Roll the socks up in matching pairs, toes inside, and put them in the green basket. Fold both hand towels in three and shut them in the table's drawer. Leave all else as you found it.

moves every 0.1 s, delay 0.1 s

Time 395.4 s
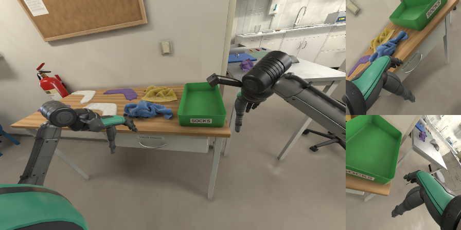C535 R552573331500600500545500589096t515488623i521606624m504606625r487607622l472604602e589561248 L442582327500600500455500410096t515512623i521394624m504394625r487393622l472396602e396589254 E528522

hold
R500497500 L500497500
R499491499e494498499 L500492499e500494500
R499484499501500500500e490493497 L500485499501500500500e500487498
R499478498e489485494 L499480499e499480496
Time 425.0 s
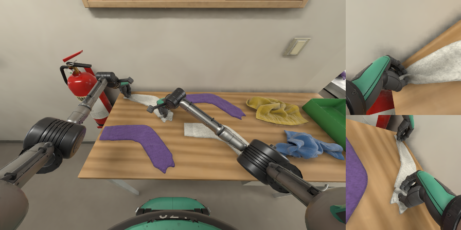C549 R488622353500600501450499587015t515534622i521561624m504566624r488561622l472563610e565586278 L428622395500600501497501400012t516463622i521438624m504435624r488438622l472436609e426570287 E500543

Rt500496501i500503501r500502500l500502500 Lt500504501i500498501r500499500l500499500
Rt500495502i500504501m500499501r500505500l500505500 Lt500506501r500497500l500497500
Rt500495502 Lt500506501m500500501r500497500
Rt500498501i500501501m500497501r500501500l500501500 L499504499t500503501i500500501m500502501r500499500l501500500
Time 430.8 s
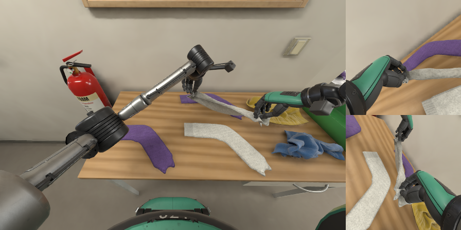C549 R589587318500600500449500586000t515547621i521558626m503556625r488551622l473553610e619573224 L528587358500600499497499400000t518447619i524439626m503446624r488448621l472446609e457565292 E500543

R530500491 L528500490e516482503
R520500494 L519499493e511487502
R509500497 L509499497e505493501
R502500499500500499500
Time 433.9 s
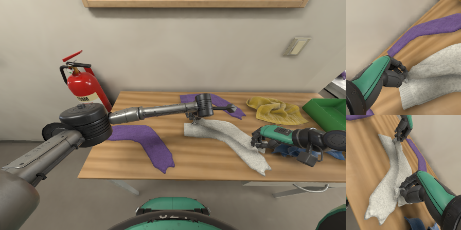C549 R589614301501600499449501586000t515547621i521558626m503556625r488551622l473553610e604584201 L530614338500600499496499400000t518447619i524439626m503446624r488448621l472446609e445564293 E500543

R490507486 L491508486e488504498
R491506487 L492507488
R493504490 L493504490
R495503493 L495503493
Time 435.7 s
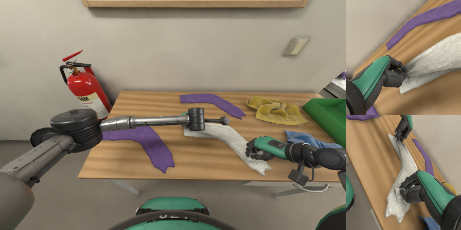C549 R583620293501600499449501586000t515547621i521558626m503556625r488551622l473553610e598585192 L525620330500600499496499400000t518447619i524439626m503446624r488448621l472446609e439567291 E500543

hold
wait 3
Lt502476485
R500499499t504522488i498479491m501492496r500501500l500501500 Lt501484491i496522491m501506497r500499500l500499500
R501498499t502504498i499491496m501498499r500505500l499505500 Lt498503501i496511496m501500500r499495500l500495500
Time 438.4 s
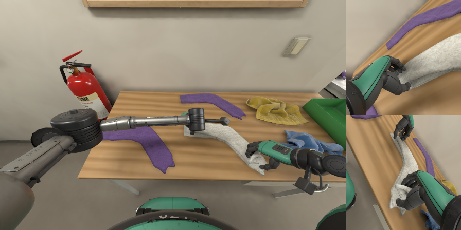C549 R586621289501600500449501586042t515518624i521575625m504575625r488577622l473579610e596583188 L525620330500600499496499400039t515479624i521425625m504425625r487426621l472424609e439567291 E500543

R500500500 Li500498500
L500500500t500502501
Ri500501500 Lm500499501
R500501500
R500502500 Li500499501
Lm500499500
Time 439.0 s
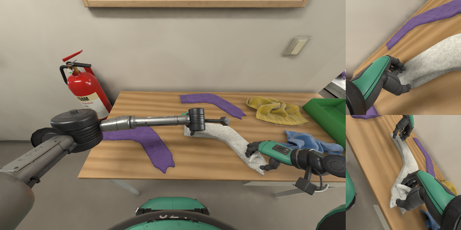C549 R586621289501600500449501586044t515518624i521576625m504576625r488577622l473579610e596583188 L525620330500600499496499400044t515483625i521424625m504424626r487424621l472421609e439567291 E500543

Li500499501
R500502500
hold
Rm501501501 Li500499500
Rt500502500i500498500m500499500r500498500
R500503500t500505500r500494500l500494500
Rt500502500m500498500r500498500l500500499
R501502500t500505499i500497500r500496500l500496499 Li500498499
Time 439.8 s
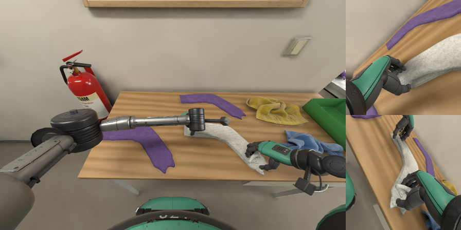C549 R586621289500600500449500586041t515519624i521575625m504575625r488575622l473577610e596583187 L525620330500600499496499400044t515483625i521424626m504424625r487424621l472421609e439567291 E500543

Rt500501500i500499500r500499500l500499500
Rt500503500i500499500r500497500l500496500
Rt501510498i500494499m500497499l500497500
Rt500501500i500499500m500500501r500499500l500499500
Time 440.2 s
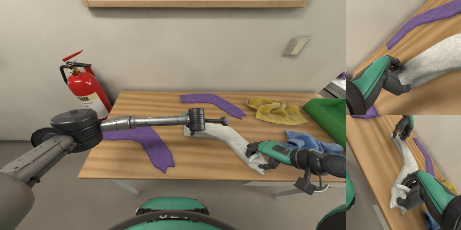C549 R586621289500600500449500586037t515523624i521574625m504574625r488572622l473574609e596583188 L525620330500600499496499400045t515483625i521423625m504424625r487424621l472421609e439567291 E500543

Rt500506499i500496500m500498500r500498500l500498500
R500503499t499495502i500500501m500499501r500500499l500501500 Li501500501
Rt500500501r500498500l500498500
R501502499t501508498i500495499m500497499r500497500l500497500 Lm499500500
Rt502518495i500491498m500495499l500496500
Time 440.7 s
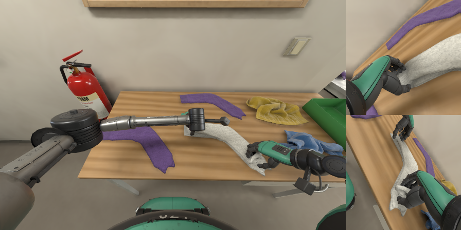C549 R586621289500600500449500586031t515526624i521572625m504572625r488569622l473571609e596583187 L525620330500600499496499400045t515483625i522423626m504424625r487424621l472421609e439567291 E500543

Ri500491498m500495499r500497500
Rt501512496i500492498m500495499l500498500 Li499500500
Rt501510496i500492498m500495499r500498500l500498500
R500502500t500505499i500495499r500498500l500498500 Lm501500500
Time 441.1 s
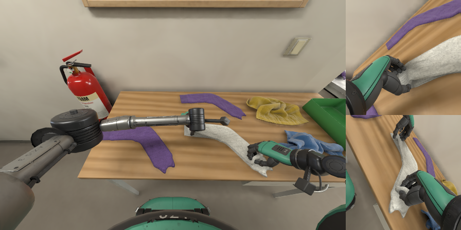C549 R586621289500600500449500586005t517544619i521563623m504566623r488566622l473568609e596583187 L525620330500600499496499400044t515483625i521424626m503424625r487424621l472421609e439567291 E500543

R500502500t499500501i500497500m500498501r500497500l500497500
Rt499496502i500499501m500500501
R501502499t499495502i500500501r500497500l500497500 Li500500499
R501503499t499495502
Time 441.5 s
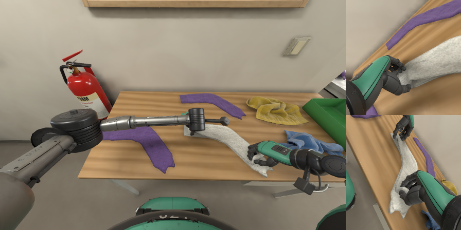C549 R586621289501600500449500586005t516543621i521561624m504564624r488563622l472565609e596583188 L525620330500600499496499400044t515483625i521424626m504424625r487424621l472421609e439567291 E500543

Rt499494502i500501501m500500501r500499500l500499500
Rt499491503i500502501r500501500l500501500
R501502499t500496502m500502501r500499500l500499500 L500500500
Rt501505499i500499500m500499500
Rt501513496i500495499m500497500r500498500 Li500500501
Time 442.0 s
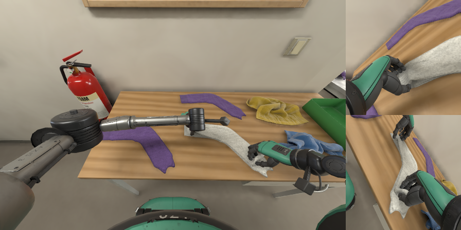C549 R586621289500600500449500586013t515536623i521562624m504564624r488562622l472564609e596583187 L525620330500600499496499400044t515483625i521424625m504424625r487424621l472421609e439567291 E500543

Rt501513495i500494498m500496499l500499500
Rt501514495i499492498m500496499r500498500l500499500
Rt502514494i499490497m500496499l500499500
Rt503521489i499486495m500494498l500499500 Lm499500500
Rt504526485i499483493m500492497r500499500l500498500 Li500499500
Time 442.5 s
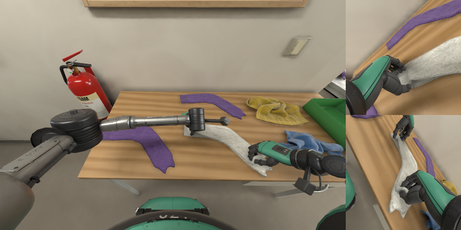C549 R586621289500600500449500586001t516545621i521560624m504561624r488559622l472561609e596583187 L525620330500600499496499400044t515483625i521424626m504424625r487424621l472421609e439567291 E500543

Rt504528484i499481493m501492497r500499500
Rt505528483i500480492m501492497r500499500
Rt505529482i500479492m501491497r500498500l500499500
Rt505530481l500499500
Ri499478491 Lm501500500
Rm500491496r500499500l500499500
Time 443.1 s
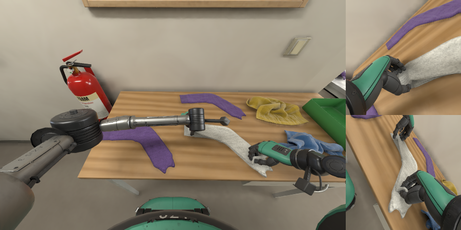C549 R586621289500600500449500586000t515546621i519561625m504559624r488557622l472559609e596583187 L525620330500600499496499400044t515483625i521424626m503424625r487424621l472421609e439567291 E500543

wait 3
R501502500t506527485i503480492m501492497
R501501500500500500500t506525486i503481493m501493497
R502499500t504517492i503484495m501495499
R501498500501500501500t501500500i502494499m500499500r500504500l500504500
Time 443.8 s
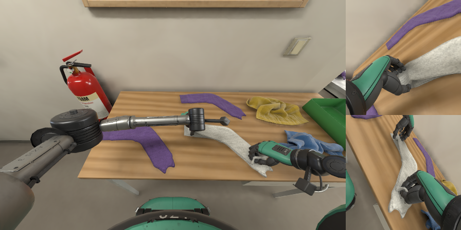C549 R586621289500600500449500586000t515546621i518561625m504559624r488556622l472558609e596583187 L525620330500600499496499400044t515483625i521424626m504424625r487424621l472421609e439567291 E500543

R501498500t500488503i502500500m500503501r500506500l500506500
R501498499t499487503r500504500
R501497499501500501500t499484502i501505500m500506501r500505500l501505500
R501497500502500501500t500493501i500503500m500502500r500502500l501502500 Lm499500501
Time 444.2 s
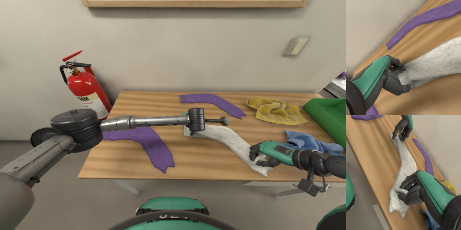C549 R586620289499600501449499586012t515535624i521561625m504561625r488561622l472564609e596583187 L525620330500600499496499400044t515483625i521424625m504424625r487424621l472421609e439567291 E500543

Rt500494500i500505500m500505500r500506500l500505500
R500499500502500501500t500499500i500502500m500502500r500503500l500503500
R501500500502500501500t500495500i500506500m500506500r500506500l500506500
R501500500502500501500t500498500i500502500m500502500r500502500l500502500
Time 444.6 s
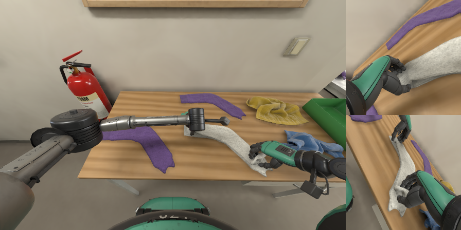C549 R586620289498600504449495586024t515528624i521566625m504566625r488566622l473568609e594583186 L525620330500600499496499400044t515483625i521424625m503424626r487424621l472421609e439567291 E500543

R501500500502500501500t500494500i500506500m500506500r500506500l500506500 Lm500499500
R501500499502500501500t500498500i500502500m500502500r500502500l500502500
R501500499502500501500t500493500i500506500m500506500r500506500l500506500 Li500499499m501499499
R501499500502500501500t500498500i500502500m500502500r500502500l500502500
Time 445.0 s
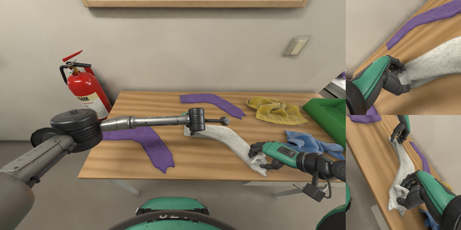C549 R587620289496600507449492586033t515523624i521571625m504571625r488572622l472573609e593584185 L525620330500600499496499400044t515483625i521424625m504424626r487424621l472421609e439567291 E500543

R501499500502500501500t500494500i500506500m500506500r500506500l500506500
R501500500501500501500t500498500i500502500m500502500r500502500l500502500
R500500500501500501500t500495500i500504500m500504500r500504500l500504500 Li500499501
R500500500l500503500
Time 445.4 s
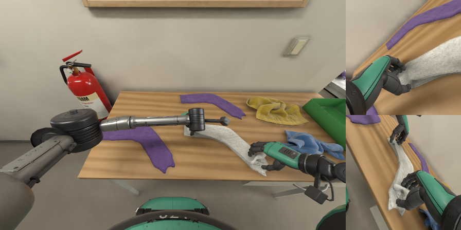C549 R587619289495599509449489585043t515518624i521576625m504576625r488577622l472578609e592584184 L525620330500600499496499400045t515483625i521423625m504423625r487424621l472421609e439567291 E500543

Lm500500501
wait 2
Li501500500m499500500
R500501500
R500502500
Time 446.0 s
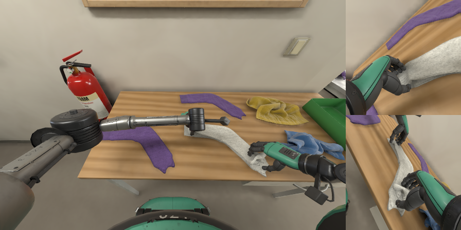C549 R587620289494599510449489585049t514515624i521578625m504578625r488579622l472581609e591584184 L525620330500600499496499400045t515483625i521423625m504424625r487424621l472421609e439567291 E500543

R500503501 Li499500500
R499503501
R499502500
R500503500t501500500
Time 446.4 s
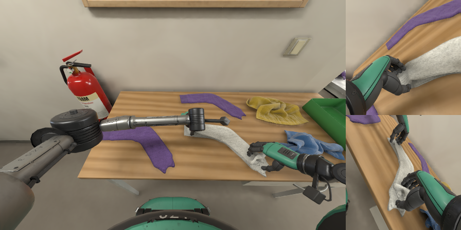C549 R587621289495599510449489585049t514515624i521578625m504578625r488579622l472581609e591584184 L525620330500600499496499400044t515483625i521424625m504424625r487424621l472421609e439567291 E500543

Lm500501500
R500502500
hold
Lm501500500
hold
R500503500t501501500
Rt502501500
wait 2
Rt501502500i500499500m500499500r500496500l500495500 Li501501501
R499502501t501508500i500496500m500498500r500494500l500494500
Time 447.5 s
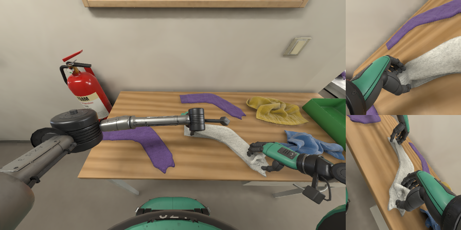C549 R587621289495599509449489585049t515515624i521578625m504578625r488579622l472581609e592584184 L525620330500600499496499400044t515483625i521424625m504424625r487424621l472421609e439567291 E500543

Rt500504500m500496500r500497500l500497500
R499502502t501510499i500495499m500497499r500497500l500497500 Lm499500500
R499502502t502523495i499488498m500493498r500496500l500496500 Li500500499
R499502502t503533489i499483496m500490497l500496500
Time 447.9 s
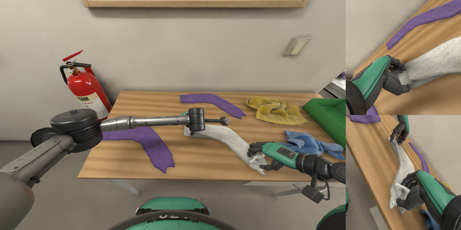C549 R587621290495599509449489585036t515523623i521573625m504575625r488573622l472575609e592584184 L525620330500600499496499400044t515483625i522425626m504424625r487424621l472421609e439567291 E500543

R499502502t503530489i499483496m500489498r500495500l500495500 Lm500499500
Rt501514495i500490498m500492499r500494500l500494500 Li499499500
R499501501t500501501i500494499m500496500r500493500l500493500
R499502501t500497503i500495500m500498501r500494500l500494500
